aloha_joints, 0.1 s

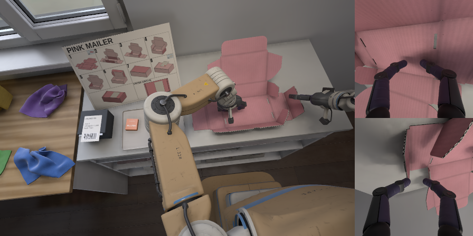R joints 63 41 -67 120 -71 -46 64, 455 -180 839, 58 24 -78, 0 96 29, 27, tips 0 -15 142, 0 28 146. L joints 87 17 -102 82 -54 -2 61, 458 68 785, 14 -34 -93, 8 94 -33, 27, tips 0 21 145, 0 -23 146. Torso joints 439. Base. Camera 108 282 1559, 40 4 -91, -9 -99 -8
[1.514, 0.297, -1.779, 1.432, -0.945, -0.038, 1.064, 0.22, 0.000, 0.021, 0.145, 0.000, -0.023, 0.146, 1.092, 0.721, -1.169, 2.089, -1.237, -0.806, 1.111, 0.21, 0.000, -0.015, 0.142, 0.000, 0.028, 0.146, 0.439, 0.000, 0.000, 0.000]

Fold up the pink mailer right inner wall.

[1.487, 0.298, -1.786, 1.421, -0.920, -0.040, 1.049, 0.36, 0.000, 0.039, 0.149, 0.000, -0.023, 0.146, 1.083, 0.714, -1.168, 2.086, -1.222, -0.799, 1.105, 0.19, 0.000, -0.013, 0.142, 0.000, 0.027, 0.146, 0.438, 0.000, 0.000, 0.000]
